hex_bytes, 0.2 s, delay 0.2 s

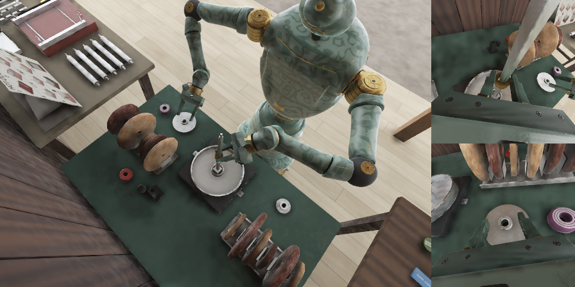R -123 970 609, -39 57 -72, -88 0 47, 62. L 37 800 329, -81 58 -9, -12 -1 99, 31. Base. Camera 1018, 3 90 43, 100 -3 0

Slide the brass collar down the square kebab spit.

7E980384780080080070063A7F594E800800800D66800800800
